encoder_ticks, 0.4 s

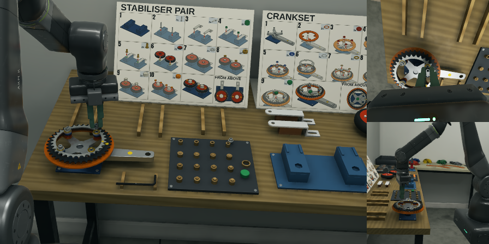R joints 10 33 98 0 50 -17, 476 -140 94, 0 0 -100, 12 -99 0, 9. Torso joints 478. Base. Camera -441 -231 737, 81 -11 -57, -10 -99 5
2163,2422,3157,2049,2612,1852,9,478,0,0,2048

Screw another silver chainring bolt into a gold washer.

2163,2434,3163,2049,2594,1851,0,478,0,0,2048
